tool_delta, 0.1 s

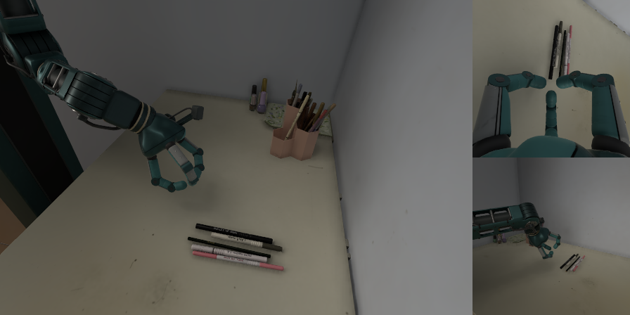R -74 383 365, 54 75 -38, -47 -10 -88, 20, tips 0 -18 136, 16 9 136, -16 9 136. Camera 479, 3 64 77, 100 -5 0

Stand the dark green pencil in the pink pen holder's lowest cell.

R487528511498490539501t500500500i501500500m499500500
